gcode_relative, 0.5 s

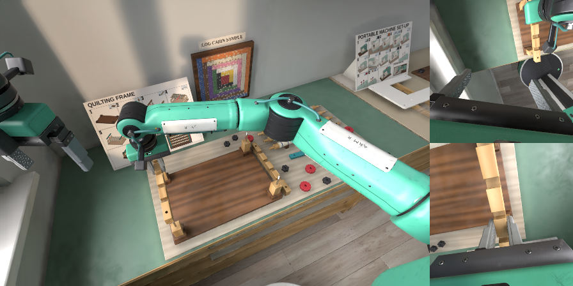R 705 25 186, -1 -1 -100, 37 93 -1, 21. L 664 198 426, 0 0 -100, -71 -71 0, 110. Base. Camera 296 112 709, 52 -42 -75, -67 -74 -5

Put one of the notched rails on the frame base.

T1 G91 G1 X-1.9 Y2.6 Z-9.7 A-0.3 B0.1 C1.0 S0.0
